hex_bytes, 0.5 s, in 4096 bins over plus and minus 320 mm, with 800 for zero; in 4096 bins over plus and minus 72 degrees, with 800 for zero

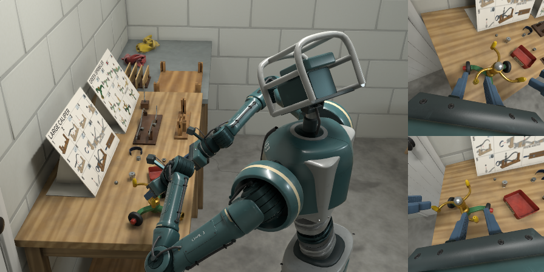R -88 953 1394, -77 64 1, 1 -1 100, 36. L -162 952 1250, -49 77 41, 64 0 77, 36. Base. Camera 1111, 0 51 86, 100 -1 0

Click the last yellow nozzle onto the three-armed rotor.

764A106806E67C190AAC48035A973C89286175FAC3800800800
